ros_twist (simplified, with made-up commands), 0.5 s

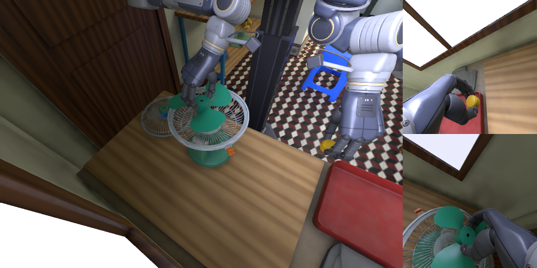R 479 -6 298, 0 0 -100, 94 -33 1, 40, tips 15 19 124, 24 74 125, 6 74 125, -10 43 56, -22 42 51. L 434 340 278, 0 0 -100, -90 -44 0, 23, tips 15 -27 124, 24 -65 125, 6 -65 125, -10 -42 56, -22 -42 51. Base. Camera 788 240 686, -44 -38 -82, -56 82 -8

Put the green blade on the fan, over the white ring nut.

right_twist: {linear: {x: -0.024, y: 0.011, z: -0.006}, angular: {x: 0.00, y: -0.01, z: -0.02}}
right_gripper: {position: 0.025}
right_thumb: {thumb_x: 0.000, thumb_y: 0.000, thumb_z: 0.000}
right_index: {index_x: 0.000, index_y: 0.000, index_z: 0.000}
right_middle: {middle_x: 0.000, middle_y: 0.000, middle_z: 0.000}
right_ring: {ring_x: 0.000, ring_y: 0.000, ring_z: 0.000}
right_little: {little_x: 0.000, little_y: 0.000, little_z: 0.000}
left_twist: {linear: {x: 0.000, y: 0.000, z: 0.000}, angular: {x: 0.00, y: 0.00, z: 0.00}}
left_gripper: {position: 0.009}
left_thumb: {thumb_x: 0.000, thumb_y: 0.000, thumb_z: 0.000}
left_index: {index_x: 0.000, index_y: 0.000, index_z: 0.000}
left_middle: {middle_x: 0.000, middle_y: 0.000, middle_z: 0.000}
left_ring: {ring_x: 0.000, ring_y: 0.000, ring_z: 0.000}
left_little: {little_x: 0.000, little_y: 0.000, little_z: 0.000}
cmd_vel: {linear: {x: 0.000, y: 0.000}, angular: {z: 0.000}}
